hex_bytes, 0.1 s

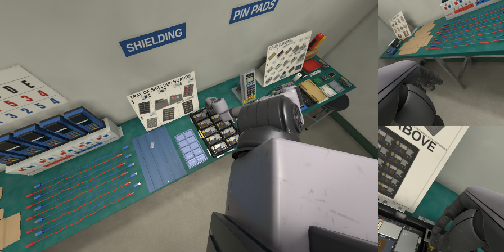R 138 856 525, 0 100 1, -23 -1 97, 0, tips 15 39 124, 21 54 126, 5 45 65, -12 42 58, -28 39 52. L -222 706 -375, 0 100 0, 97 0 -24, 96, tips 15 12 123, 26 -105 124, 5 -106 125, -16 -106 122, -40 -102 103. Base. Head -76 66. Camera 900, 0 91 41, 100 0 0

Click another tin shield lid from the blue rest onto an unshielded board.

77F81A81B8018017F8FFF800800800800800800800800800800800800800800800800800800800800800000800800800800800800800800800800800800800800800800800800800800
